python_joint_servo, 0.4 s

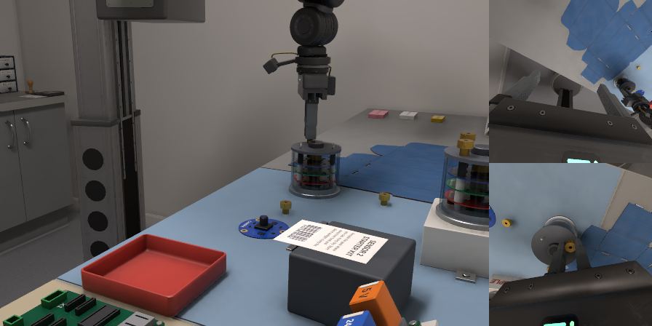R joints 85 42 -110 105 -68 -9 143, 476 -302 937, 1 0 -100, -16 99 0, 18. L joints 122 -4 -128 56 -76 48 146, 625 91 1249, 0 0 -100, 0 -100 0, 110. Torso joints 860. Base. Camera 515 -1281 1130, -17 95 -26, 98 18 1
right.servo_j([1.488, 0.731, -1.916, 1.829, -1.195, -0.163, 2.492])
right.gripper.move(0.018)
left.servo_j([2.121, -0.070, -2.226, 0.985, -1.319, 0.831, 2.545])
left.gripper.move(0.110)
torso.move(0.860)
base.move(0.000, 0.000, 0.000)

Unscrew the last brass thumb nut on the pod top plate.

right.servo_j([1.527, 0.709, -2.016, 1.817, -1.115, -0.141, 1.626])
right.gripper.move(0.009)
left.servo_j([2.115, -0.078, -2.234, 0.972, -1.317, 0.837, 2.540])
torso.move(0.861)
